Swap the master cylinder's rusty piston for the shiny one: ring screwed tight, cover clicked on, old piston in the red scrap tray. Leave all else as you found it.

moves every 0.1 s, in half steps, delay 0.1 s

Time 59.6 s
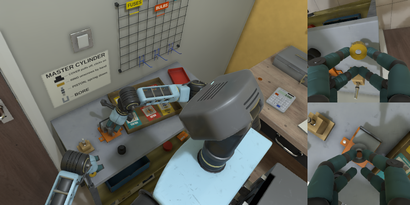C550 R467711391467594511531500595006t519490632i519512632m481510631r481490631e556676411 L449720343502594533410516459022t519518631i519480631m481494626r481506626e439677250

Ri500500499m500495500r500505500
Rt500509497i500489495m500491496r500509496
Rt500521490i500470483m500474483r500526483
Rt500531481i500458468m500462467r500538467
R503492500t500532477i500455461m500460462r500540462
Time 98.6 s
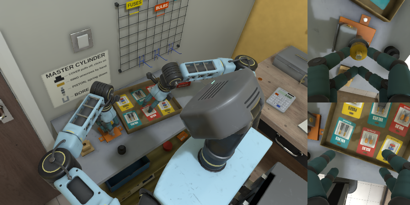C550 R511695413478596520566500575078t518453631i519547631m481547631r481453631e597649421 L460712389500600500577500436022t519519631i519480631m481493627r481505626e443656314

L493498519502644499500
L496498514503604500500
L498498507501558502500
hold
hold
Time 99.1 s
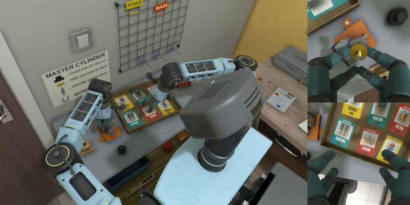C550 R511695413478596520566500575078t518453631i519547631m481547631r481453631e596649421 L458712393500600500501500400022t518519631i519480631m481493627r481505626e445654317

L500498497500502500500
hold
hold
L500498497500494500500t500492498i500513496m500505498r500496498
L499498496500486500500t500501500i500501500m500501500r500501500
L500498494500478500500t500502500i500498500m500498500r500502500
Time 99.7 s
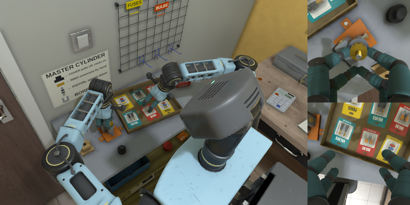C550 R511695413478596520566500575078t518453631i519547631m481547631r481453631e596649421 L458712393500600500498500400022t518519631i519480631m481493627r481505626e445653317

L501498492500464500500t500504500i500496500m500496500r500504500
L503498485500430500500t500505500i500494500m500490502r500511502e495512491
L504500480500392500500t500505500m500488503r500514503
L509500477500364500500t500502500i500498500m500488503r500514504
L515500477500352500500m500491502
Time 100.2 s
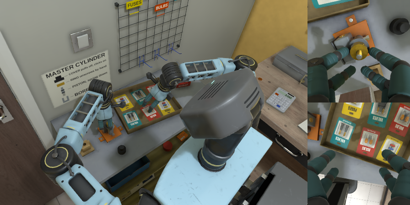C550 R511695413478596520566500575078t518453631i519547631m481547631r481453631e596649421 L459711391500600500534500406034t518525631i519475631m481485629r481514628e444655316

L520498480500350500500t500499500r500506502
L522498486500348500500
L523498490500348500500m500498501r500502500
L525498495500346500500
L524500500500346500500r500501500e514522507
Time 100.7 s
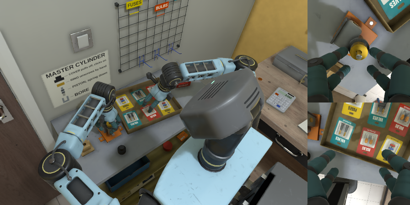C550 R511695413478596520566500575078t518453631i519547631m481547631r481453631e597649421 L462712388500600500599500484035t518525631i519474631m481476631r481524631e443657314

L524500506500346500500e519524513
L520500512500348500500
L519500516500348500500
L513498518500348500500
L508498519500348500500
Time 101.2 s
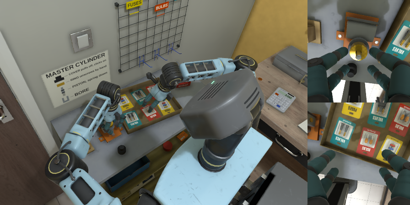C550 R511695413478596520566500575078t518453631i519547631m481547631r481453631e596649421 L467712390500600500560500580035t518525631i519474631m481475631r481525631e447661316

L503498521500346500500
L498500523501346502500
L491500521498346501500
L489500518498348501500e526512515
L483498514500348500500
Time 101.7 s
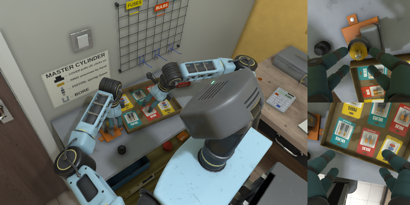C550 R511695413478596520566500575078t518453631i519547631m481547631r481453631e596649421 L467712395500600500457500590035t518525631i519474631m481475631r481525631e451663320

L479498510501348502500
L477498504501348502500
L476500500500348500500
L475500495500348500500
L477500491500346500500
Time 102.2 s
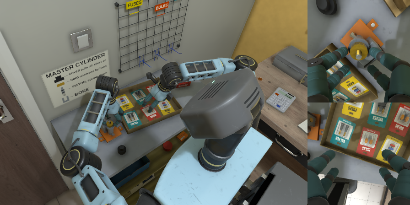C550 R511695413478596520566500575078t518453631i519547631m481547631r481453631e596649421 L463712397500600500400500504035t518525631i519474631m481475631r481525631e454665321

L480498486500346500500e505524493
L483498480500356500500
L489498483500396500500
L494500490500442500500
hold
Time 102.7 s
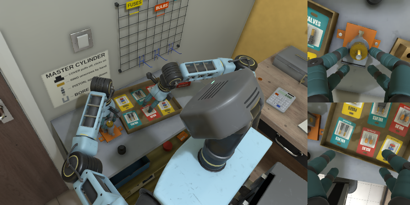C550 R511695413478596520566500575078t518453631i519547631m481547631r481453631e596649421 L459711395500600500444500417035t518525631i519474631m481475631r481525631e454670319

hold
hold
hold
L500498497500506500500t500495500i500505500m500506500r500495500
L502498499500514500500
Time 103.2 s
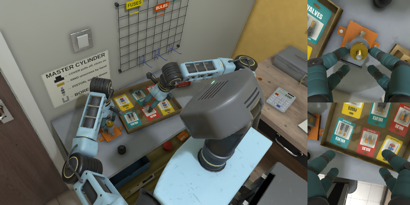C550 R511695413478596520566500575078t518453631i519547631m481547631r481453631e596649421 L459712395501600500453500412035t518525631i519474631m481475631r481525631e455670319

L503498500500522500500t500495500i500505500m500506500r500495500
L504498502500536500500t500495500i500505500m500506500r500495500
L508498506500570500500t500499500i500506500r500495500
L513498510500608500500t500494498i500509497m500508497r500493498
L518500508501634502500t500489495i500517493m500514493r500486494
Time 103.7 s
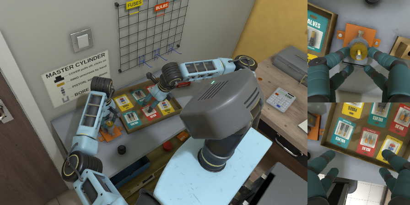C550 R511695413478596520566500575078t518453631i519547631m481547631r481453631e596649421 L460712396500600500430500429025t518521632i519480632m481484631r481517631e455669320

L521500506501646502500t500484493i500523489m500520490r500481490
L524498500502652499500i500522490m500515492r500485492
L526498496500652500500t500484494i500523490m500510495r500490495
L523498490500652500500m500509496r500491496
L522498486500652500500e492492497
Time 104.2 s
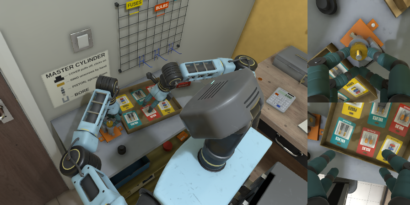C550 R511695413478596520566500575078t518453631i519547631m481547631r481453631e596649421 L464712397500600500403500525022t519519630i519481631m481495626r481506626e454665321

L518498482500654500500e488494492
L516498479500654500500e485496489
L510498475500652500500
L506498474500652500500
L499498472499652498500
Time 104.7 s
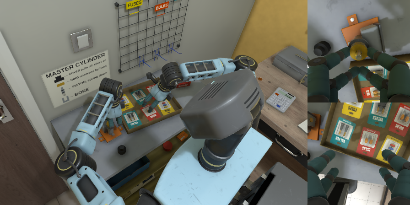C550 R511695413478596520566500575078t518453631i519547631m481547631r481453631e596649421 L468712394500600500477500597022t519519630i519481631m481495626r481507627e451663319

L495498473499654498500
L489498475500652500500
L485498476502652499500
L480498480500652500500
L479498484500652500500
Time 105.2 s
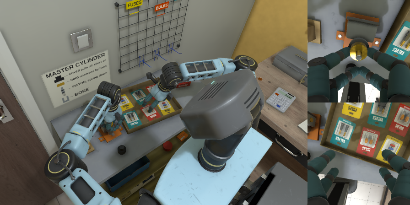C550 R511695413478596520566500575078t518453631i519547631m481547631r481453631e596649421 L466712389500600500575500566022t519519630i519481631m481495626r481507627e446661316

L475498490500654500500
L475498495500654500500
L474498501500654500500e497490500
L477498507500652500500
L478498511500652500500
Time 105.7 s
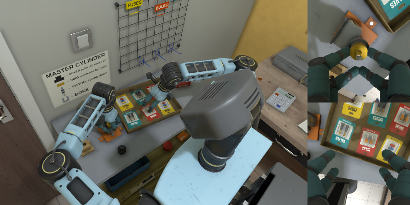C550 R511695413478596520566500575078t518453631i519547631m481547631r481453631e596649421 L461712388500600500593500464022t519519630i519481631m481495626r481507627e443657314

L482498516502652499500
L487498519502652499500
L493498519502646499500
L496498514500606500500
hold
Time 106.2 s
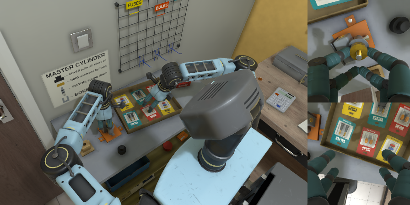C550 R511695413478596520566500575078t518453631i519547631m481547631r481453631e596649421 L458712392500600500514500401022t519519630i519481631m481495626r481507627e444655316

hold
hold
hold
hold
L500498497500494500500t500492498i500512496m500505498r500495498
L500498494500488500500t500499500i500499500m500499500r500499500
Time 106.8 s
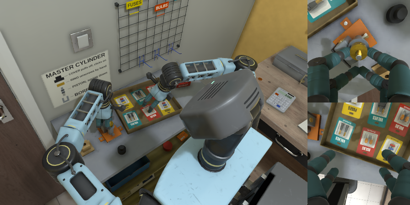C550 R511695413478596520566500575078t518453631i519547631m481547631r481453631e596649421 L458712393500600500498500400022t519519630i519481631m481495626r481507627e445654317

L500498494500478500500t500502500i500498500m500498500r500502500
L501498492500466500500t500504500i500496500m500496500r500504500
L502498487500430500500t500506500i500495500m500489502r500510502
L504498480500394500500t500506500m500486503r500513503
L509498477500368500500t500501500i500498500m500487503r500512503
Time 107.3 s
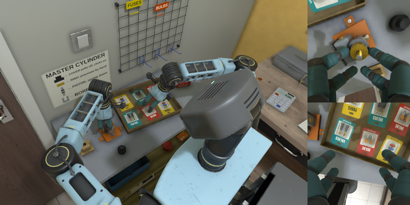C550 R511695413478596520566500575078t518453631i519547631m481547631r481453631e596649421 L458712392500600500525499403033t519525631i519476631m481488628r481513628e445654316

L515500477500358500500t500499500m500490502r500509502e494520487
L517500480500354500500m500494502
L521500485500352500500r500503501
L523500490500350500500m500498501r500502501
L525498495500350500500
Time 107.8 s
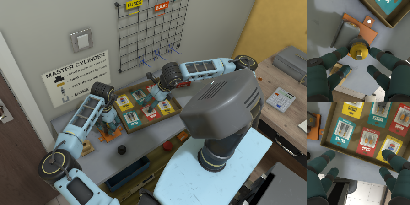C550 R511695413478596520566500575078t518453631i519547631m481547631r481453631e597649421 L461712388500600500595500470034t519525631i519474631m481476631r481524631e443657314

L524498500500350500500
L522498505500352500500
L521498509500352500500
L519500513500352500500
L514500517500350500500e525518520
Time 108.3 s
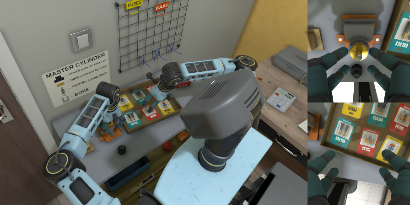C550 R511695413478596520566500575078t518453631i519547631m481547631r481453631e597649421 L466712389500600500573500569034t519525631i519474631m481475631r481525631e445660315

L508498519500350500500e527520519
L504498520500352500500
L500500521500352500500
L496500520500352500500
L492500518500352500500
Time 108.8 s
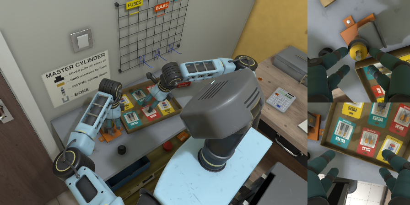C550 R511695413478596520566500575078t518453631i519547631m481547631r481453631e596649421 L467712394500600500476500597034t519525631i519474631m481475631r481525631e450663319

L486498515498350501500
L482498513500352500500
L478498508500352500500
L477498504500352500500
L477498498500350500500e511516501
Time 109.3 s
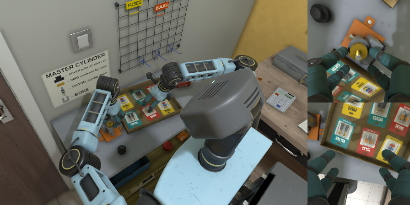C550 R511695413478596520566500575078t518453631i519547631m481547631r481453631e596649421 L464712397501600500404501527034t519525631i519474631m481475631r481525631e454664321

L478500493500358500500
L485500492500398500500
hold
hold
L499498496498494501500
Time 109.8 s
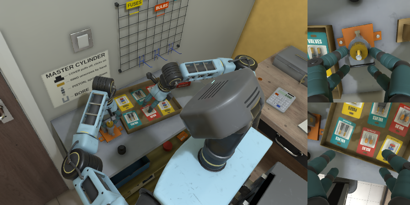C550 R511695413478596520566500575078t518453631i519547631m481547631r481453631e596649421 L461712397501600500412501453034t519525631i519474631m481475631r481525631e455667321

hold
hold
hold
L502500499503506500500t500496500i500505500m500505500r500495500
L502500499503512500500
L504500499500522500500t500496500i500505500m500505500r500495500
